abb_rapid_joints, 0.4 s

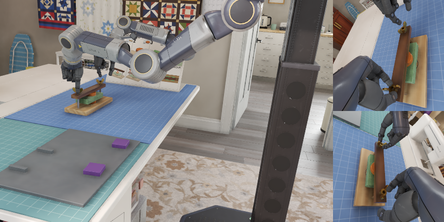R joints 11 58 -27 47 53 -79 -54, 648 -105 128, 0 0 -100, 46 89 0, 23, tips 15 20 125, 15 73 125, 6 43 74, -10 40 66, -22 39 60. L joints 8 58 -25 42 49 -72 -50, 667 95 103, 0 0 -100, -56 83 0, 4, tips 16 -33 124, 16 -59 125, 7 -45 63, -10 -43 56, -22 -42 51. Torso joints 564. Base. Camera 31 1125 435, 24 -91 -32, -96 -28 6
T_ROB_R: MoveAbsJ [10.9,58.4,-26.7,47.2,52.9,-79.0,-53.7], vmax, fine, tool0;
T_ROB_R: g_MoveTo 23.2;
T_ROB_R: Set_thumb [15.2,20.2,124.8];
T_ROB_R: Set_index [15.4,73.5,125.3];
T_ROB_R: Set_middle [6.3,43.3,74.3];
T_ROB_R: Set_ring [-10.4,40.5,66.3];
T_ROB_R: Set_little [-21.7,38.9,59.9];
T_ROB_L: MoveAbsJ [7.6,58.1,-25.0,42.1,48.9,-71.7,-50.0], vmax, fine, tool0;
T_ROB_L: g_MoveTo 4.4;
T_ROB_L: Set_thumb [15.8,-32.6,123.6];
T_ROB_L: Set_index [16.0,-59.3,124.8];
T_ROB_L: Set_middle [6.6,-44.7,63.0];
T_ROB_L: Set_ring [-10.1,-43.3,55.7];
T_ROB_L: Set_little [-22.0,-42.0,51.0];
Set_torso [564.4];
Set_base [0.0,0.0,0.0];

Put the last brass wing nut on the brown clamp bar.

T_ROB_R: MoveAbsJ [10.8,57.8,-26.7,46.6,52.7,-78.1,-54.4], vmax, fine, tool0;
T_ROB_R: g_MoveTo 22.8;
T_ROB_R: Set_thumb [15.3,20.2,124.9];
T_ROB_R: Set_index [15.3,73.4,125.6];
T_ROB_R: Set_middle [6.2,43.4,74.3];
T_ROB_R: Set_ring [-10.5,40.5,66.3];
T_ROB_R: Set_little [-21.4,38.9,60.1];
T_ROB_L: MoveAbsJ [7.7,57.9,-25.1,42.2,48.9,-71.7,-50.1], vmax, fine, tool0;
T_ROB_L: g_MoveTo 9.7;
T_ROB_L: Set_thumb [15.5,-28.3,123.8];
T_ROB_L: Set_index [15.8,-63.0,124.9];
T_ROB_L: Set_middle [6.5,-44.9,63.1];
T_ROB_L: Set_ring [-10.2,-43.5,55.5];
T_ROB_L: Set_little [-21.4,-41.5,51.0];
Set_base [0.0,0.1,0.0];
